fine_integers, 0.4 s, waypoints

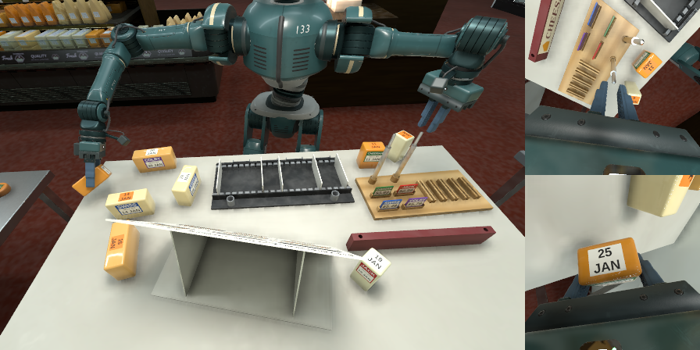R 530 -514 68, 64 2 -77, 62 58 53, 69. L 301 421 232, 0 0 -100, -81 -58 0, 18. Base. Camera 894 108 595, -67 -15 -73, -20 98 -2
52961,-51370,6794,11433,22231,4312,6896,30066,42055,23163,27924,-14393,-67,1818,0,0,0

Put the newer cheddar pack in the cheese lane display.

52653,-49893,7250,17275,20195,7850,6510,30046,42073,23159,27924,-14391,-62,1818,12,-17,-2
